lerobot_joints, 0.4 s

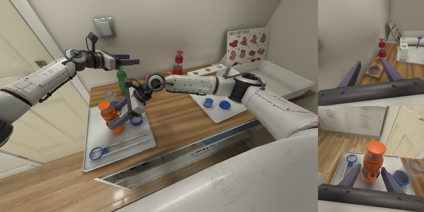R joints 70 33 -80 99 -83 44 -31, 465 71 948, 6 78 -62, 100 -8 0, 72. L joints 81 12 -77 48 -53 33 -55, 729 -86 1077, 45 -83 -32, -88 -48 0, 72. Torso joints 375. Base. Head -20 49. Camera 143 -27 1341, 62 -23 -75, -34 -94 0
{"right_j1.pos": 69.8, "right_j2.pos": 33.0, "right_j3.pos": -80.3, "right_j4.pos": 99.4, "right_j5.pos": -83.1, "right_j6.pos": 44.1, "right_j7.pos": -30.7, "right_grip.pos": 56, "left_j1.pos": 80.9, "left_j2.pos": 11.6, "left_j3.pos": -77.4, "left_j4.pos": 47.6, "left_j5.pos": -52.5, "left_j6.pos": 33.0, "left_j7.pos": -55.3, "left_grip.pos": 57, "t1.pos": 374.6, "forward.pos": 0.0, "left.pos": 0.0, "turn_left.pos": 0.0, "pan.pos": -20.1, "tilt.pos": 48.7}

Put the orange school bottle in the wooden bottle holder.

{"right_j1.pos": 69.8, "right_j2.pos": 33.0, "right_j3.pos": -80.3, "right_j4.pos": 99.4, "right_j5.pos": -83.1, "right_j6.pos": 44.1, "right_j7.pos": -30.6, "right_grip.pos": 37, "left_j1.pos": 80.8, "left_j2.pos": 11.6, "left_j3.pos": -77.4, "left_j4.pos": 47.6, "left_j5.pos": -52.5, "left_j6.pos": 33.0, "left_j7.pos": -55.3, "left_grip.pos": 57, "t1.pos": 374.6, "forward.pos": 0.0, "left.pos": 0.1, "turn_left.pos": 0.0, "pan.pos": -20.1, "tilt.pos": 48.7}
